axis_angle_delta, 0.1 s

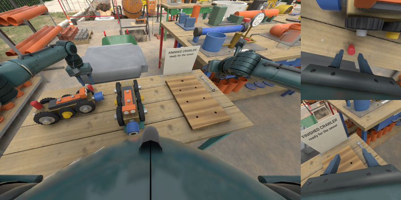R 561 -317 1005, 81 -14 -58, -17 -99 0, 68. L 587 388 885, 0 1 -100, -25 97 1, 44. Base. Head 0 50. Camera 106 0 1294, 64 0 -77, 0 -100 0

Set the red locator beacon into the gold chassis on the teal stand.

right position: 0.0 0.0 0.0
left position: -0.4 -0.2 -1.6; rotation: -0.90 0.43 0.05 0.2
base: 0.0 0.0 0.0
